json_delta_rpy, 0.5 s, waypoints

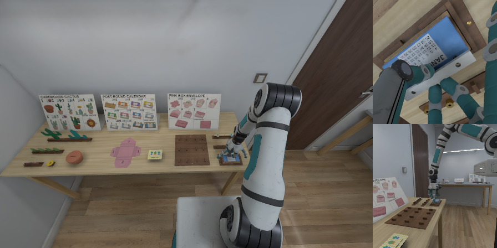R 512 -145 51, 0 0 -100, 100 -2 0, 14, tips 0 -15 147, 98 -32 141, 9 12 146, -9 13 147, -94 -31 143. Base. Camera 21 184 936, 66 -2 -75, -3 -100 0

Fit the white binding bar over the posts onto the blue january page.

{"arm": {"position": {"x": 0.3, "y": 0.4, "z": -6.0}, "rotation": {"roll": 0.0, "pitch": 0.0, "yaw": -0.5}, "grip": 0.00, "thumb": {"thumb_x": 0.0, "thumb_y": 7.0, "thumb_z": -4.0}, "index": {"index_x": 5.1, "index_y": -1.3, "index_z": -4.4}, "middle": {"middle_x": -1.1, "middle_y": -4.6, "middle_z": -2.2}, "ring": {"ring_x": 0.8, "ring_y": -3.8, "ring_z": -1.9}, "little": {"little_x": 0.4, "little_y": 0.0, "little_z": 0.2}}, "base": {"forward": -0.2, "left": 0.2, "turn_left": 0.0}}
